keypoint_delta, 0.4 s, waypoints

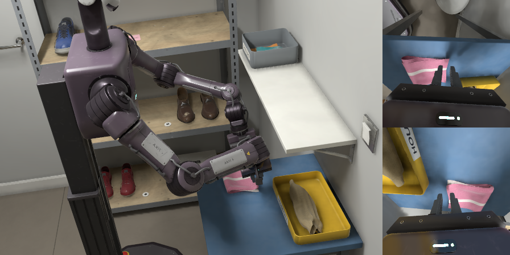R 147 1150 1289, 11 93 36, -98 17 -12, 18. L 124 1153 1404, 20 93 -32, 98 -17 12, 18. Base. Camera 1207, -5 57 82, 100 9 0

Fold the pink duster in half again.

R499498500502500500502501500 L500498501504499501496500499 B500500500
